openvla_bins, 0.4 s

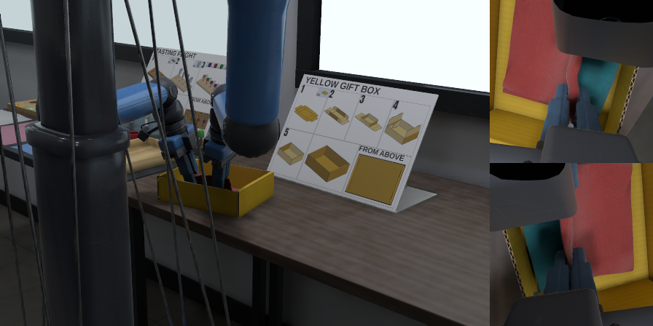R -60 46 1555, -10 83 55, 48 -44 76, 6. L -129 36 1591, 29 89 34, -48 44 -76, 10. Base. Camera 553, 1 -96 -29

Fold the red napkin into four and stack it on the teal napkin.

127 132 127 124 127 131 15 126 132 127 123 127 130 21 128 128 128
